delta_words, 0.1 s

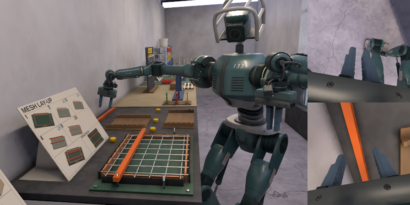R -332 361 1542, -26 96 4, 95 26 -15, 52. L 378 271 766, 0 100 0, -60 0 80, 13. Base. Camera 436, -1 22 98, 100 5 0

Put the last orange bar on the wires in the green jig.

R left 3 away 7 tipleft 1 L right 0 B500500500
